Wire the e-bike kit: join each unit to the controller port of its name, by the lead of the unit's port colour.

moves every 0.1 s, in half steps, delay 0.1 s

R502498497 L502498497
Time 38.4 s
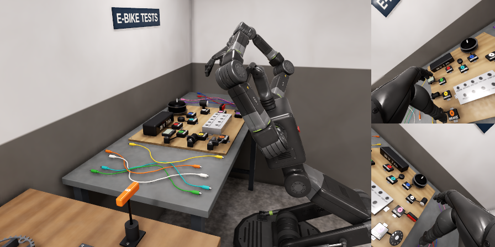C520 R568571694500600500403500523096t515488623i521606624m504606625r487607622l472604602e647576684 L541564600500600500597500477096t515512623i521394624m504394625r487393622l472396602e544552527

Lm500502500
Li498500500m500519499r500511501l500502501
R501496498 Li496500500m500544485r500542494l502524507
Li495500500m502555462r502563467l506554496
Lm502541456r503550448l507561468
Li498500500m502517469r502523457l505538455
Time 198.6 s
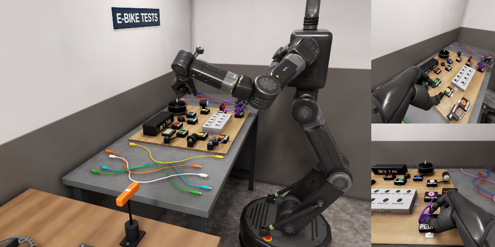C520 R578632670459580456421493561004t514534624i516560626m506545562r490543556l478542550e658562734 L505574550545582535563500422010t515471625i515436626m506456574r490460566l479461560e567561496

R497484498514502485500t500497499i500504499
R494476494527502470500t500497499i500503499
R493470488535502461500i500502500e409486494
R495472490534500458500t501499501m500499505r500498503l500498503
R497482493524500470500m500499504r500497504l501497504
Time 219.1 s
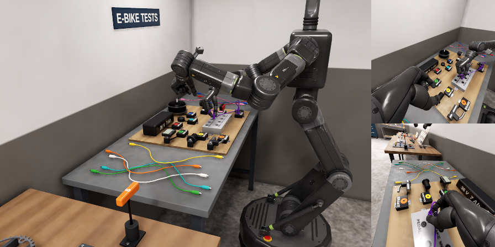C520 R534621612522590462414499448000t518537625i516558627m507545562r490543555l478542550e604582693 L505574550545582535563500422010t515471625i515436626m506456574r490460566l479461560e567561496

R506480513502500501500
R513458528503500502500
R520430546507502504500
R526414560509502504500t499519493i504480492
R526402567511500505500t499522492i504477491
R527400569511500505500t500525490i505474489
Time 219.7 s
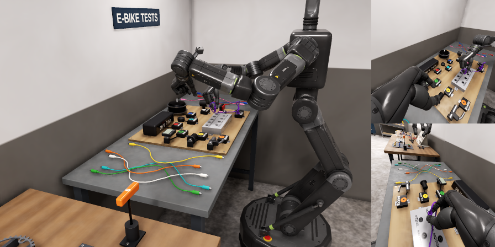C520 R537607621519592466414500449000t518537625i517559627m507545562r490543555l478542550e607575704 L505574550545582535563500422010t515471625i515436626m506456574r490460566l479461560e567561496

R526406574510500506500t501528488i503471486
R525412583510500506500t504530486i504468484
R524426592509500504500t505533484i507465482
R520436601509500504500e536452554
R517448606509500504500
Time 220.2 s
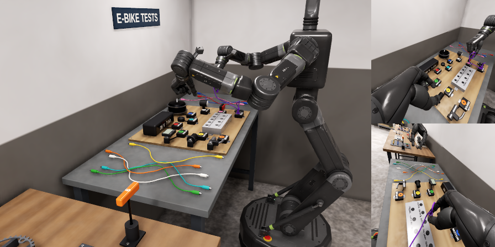C520 R543587641515596475414500449000t513538625i516558627m507545562r490543555l478542550e613563718 L505574550545582535563500422010t515471625i515436626m506456574r490460566l479461560e567561496

R517456611510498506500t505529487i506468485
R520462613510498506500t504521492i504476490
R524472603508496505500t503516494i503481493
R536500544506490502500
R546532473501484498500
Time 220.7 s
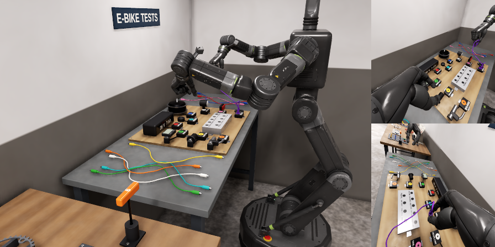C520 R547578667510598482415499448000t513537625i516559627m507545562r490543555l478542550e625557727 L505574550545582535563500422010t515471625i515436626m506456574r490460566l479461560e567561496

R549554420498482496500t503519493i503480492
R543556404495484497500t503517494i503481493
R532554399493484496500
R521554397492482495500
R499552397491482492500e447534449
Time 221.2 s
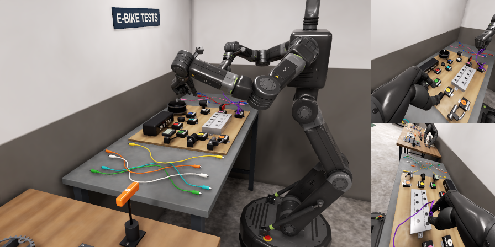C520 R556591648516597481423500437000t514537625i516558627m507545562r490543555l478542550e622567722 L505574550545582535563500422010t515471625i515436626m506456574r490460566l479461560e567561496

R478548400489482491500
R454544406488480490500t503519493i503480492
R436540411487480487500t504522492i504477491
R425540416487482487500t504525490i505474489
R426544424489484488500t504528488i505471487
